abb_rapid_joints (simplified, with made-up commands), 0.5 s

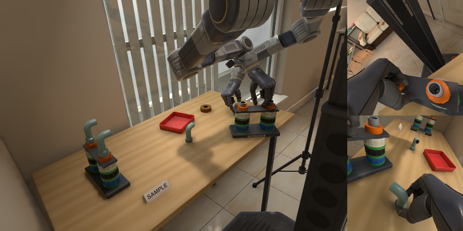R joints 59 58 -114 68 113 -63 -75, 366 -197 29, -36 6 -93, 17 99 0, 9, tips 15 29 125, 15 61 126, 7 45 63, -10 42 57, -21 41 51. L joints -18 56 -82 72 92 -90 -96, 203 -127 131, 0 0 -100, 100 -5 0, 9, tips 15 -27 124, 16 -58 123, 6 -44 72, -10 -41 64, -21 -40 58. Torso joints 655. Base. Camera -208 634 534, 70 -54 -46, -65 -76 -9
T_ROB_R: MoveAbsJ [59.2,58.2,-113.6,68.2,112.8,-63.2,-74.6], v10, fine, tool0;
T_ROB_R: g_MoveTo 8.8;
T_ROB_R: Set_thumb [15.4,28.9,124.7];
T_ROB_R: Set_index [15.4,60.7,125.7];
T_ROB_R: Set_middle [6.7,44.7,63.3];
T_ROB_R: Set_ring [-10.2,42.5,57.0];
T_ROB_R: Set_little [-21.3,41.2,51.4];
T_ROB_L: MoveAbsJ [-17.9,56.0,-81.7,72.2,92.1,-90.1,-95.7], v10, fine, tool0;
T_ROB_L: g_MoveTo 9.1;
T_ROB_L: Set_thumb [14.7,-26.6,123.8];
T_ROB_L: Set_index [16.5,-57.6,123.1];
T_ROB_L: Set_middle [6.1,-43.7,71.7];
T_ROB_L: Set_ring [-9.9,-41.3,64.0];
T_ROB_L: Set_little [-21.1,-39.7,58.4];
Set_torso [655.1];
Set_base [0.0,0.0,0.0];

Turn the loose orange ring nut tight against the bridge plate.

T_ROB_R: MoveAbsJ [59.4,58.2,-113.6,68.4,112.8,-63.2,-74.6], v10, fine, tool0;
T_ROB_R: g_MoveTo 0.0;
T_ROB_R: Set_thumb [16.1,37.7,122.0];
T_ROB_R: Set_index [16.4,52.2,123.3];
T_ROB_R: Set_middle [6.6,44.8,63.3];
T_ROB_R: Set_ring [-10.5,41.8,56.8];
T_ROB_R: Set_little [-21.0,41.2,51.4];
T_ROB_L: MoveAbsJ [-18.3,55.8,-81.8,72.0,92.0,-89.5,-95.4], v10, fine, tool0;
T_ROB_L: g_MoveTo 23.5;
T_ROB_L: Set_thumb [15.0,-25.7,123.8];
T_ROB_L: Set_index [12.0,-85.2,126.2];
T_ROB_L: Set_middle [6.1,-43.7,73.7];
T_ROB_L: Set_ring [-9.9,-40.3,65.4];
T_ROB_L: Set_little [-21.1,-38.7,59.4];
Set_base [-0.2,-0.1,0.0];
